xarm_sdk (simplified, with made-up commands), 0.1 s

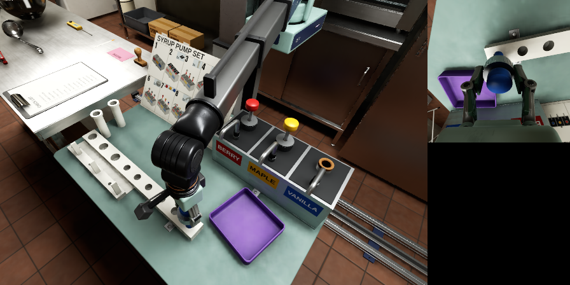R 295 -886 96, 0 0 -100, -99 17 0, 51. Base. Camera 497 -1040 634, -42 52 -75, 76 65 2
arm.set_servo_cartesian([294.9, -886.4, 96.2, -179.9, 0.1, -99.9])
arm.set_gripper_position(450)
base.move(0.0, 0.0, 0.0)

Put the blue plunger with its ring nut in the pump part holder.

arm.set_servo_cartesian([294.9, -886.4, 61.2, -179.9, 0.1, -99.9])
arm.set_gripper_position(355)
